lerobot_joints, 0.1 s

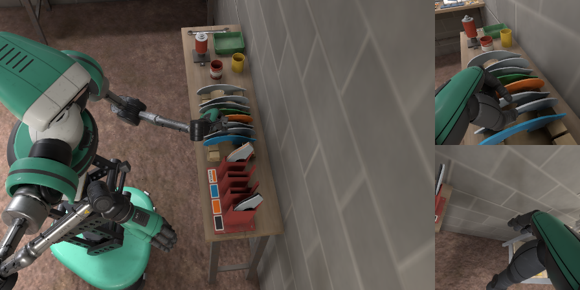R joints 32 108 9 126 99 -84 48, 368 -332 1248, 0 0 -100, 98 -21 0, 96, tips 15 -12 123, 21 106 124, 4 106 125, -13 107 122, -28 104 102. L joints 31 8 -27 96 -35 -110 116, 554 231 949, 53 13 -84, 15 -99 -6, 5, tips 15 -32 125, 15 -61 125, 6 -43 74, -10 -40 66, -21 -39 59. Torso joints 302. Base. Camera 524 -739 2384, 0 52 -85, 100 5 4
{"right_j1.pos": 32.2, "right_j2.pos": 107.9, "right_j3.pos": 8.9, "right_j4.pos": 125.8, "right_j5.pos": 98.9, "right_j6.pos": -84.3, "right_j7.pos": 47.6, "right_grip.pos": 100, "right_thumb_x.pos": 15.0, "right_thumb_y.pos": -12.0, "right_thumb_z.pos": 123.1, "right_index_x.pos": 21.1, "right_index_y.pos": 105.6, "right_index_z.pos": 124.2, "right_middle_x.pos": 3.9, "right_middle_y.pos": 106.3, "right_middle_z.pos": 125.3, "right_ring_x.pos": -12.6, "right_ring_y.pos": 106.7, "right_ring_z.pos": 121.6, "right_little_x.pos": -28.2, "right_little_y.pos": 104.4, "right_little_z.pos": 102.2, "left_j1.pos": 31.0, "left_j2.pos": 8.2, "left_j3.pos": -26.8, "left_j4.pos": 96.5, "left_j5.pos": -34.6, "left_j6.pos": -110.3, "left_j7.pos": 116.3, "left_grip.pos": 5, "left_thumb_x.pos": 15.1, "left_thumb_y.pos": -32.4, "left_thumb_z.pos": 124.9, "left_index_x.pos": 15.4, "left_index_y.pos": -61.3, "left_index_z.pos": 125.4, "left_middle_x.pos": 5.9, "left_middle_y.pos": -43.2, "left_middle_z.pos": 73.7, "left_ring_x.pos": -10.1, "left_ring_y.pos": -39.8, "left_ring_z.pos": 66.1, "left_little_x.pos": -21.2, "left_little_y.pos": -39.4, "left_little_z.pos": 59.2, "t1.pos": 301.5, "forward.pos": 0.0, "left.pos": 0.0, "turn_left.pos": 0.0}

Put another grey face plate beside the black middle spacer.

{"right_j1.pos": 32.3, "right_j2.pos": 107.8, "right_j3.pos": 8.8, "right_j4.pos": 125.8, "right_j5.pos": 98.8, "right_j6.pos": -84.4, "right_j7.pos": 47.5, "right_grip.pos": 100, "right_thumb_x.pos": 14.9, "right_thumb_y.pos": -12.0, "right_thumb_z.pos": 123.1, "right_index_x.pos": 21.1, "right_index_y.pos": 105.6, "right_index_z.pos": 124.2, "right_middle_x.pos": 3.9, "right_middle_y.pos": 106.3, "right_middle_z.pos": 125.3, "right_ring_x.pos": -12.6, "right_ring_y.pos": 106.7, "right_ring_z.pos": 121.6, "right_little_x.pos": -28.2, "right_little_y.pos": 104.3, "right_little_z.pos": 102.2, "left_j1.pos": 30.2, "left_j2.pos": 7.9, "left_j3.pos": -24.7, "left_j4.pos": 95.8, "left_j5.pos": -33.0, "left_j6.pos": -109.3, "left_j7.pos": 118.5, "left_grip.pos": 5, "left_thumb_x.pos": 15.0, "left_thumb_y.pos": -32.6, "left_thumb_z.pos": 124.9, "left_index_x.pos": 15.3, "left_index_y.pos": -61.2, "left_index_z.pos": 125.4, "left_middle_x.pos": 5.7, "left_middle_y.pos": -43.2, "left_middle_z.pos": 73.4, "left_ring_x.pos": -10.1, "left_ring_y.pos": -39.7, "left_ring_z.pos": 66.1, "left_little_x.pos": -20.8, "left_little_y.pos": -39.4, "left_little_z.pos": 59.3, "t1.pos": 301.6, "forward.pos": 0.0, "left.pos": 0.0, "turn_left.pos": 0.0}
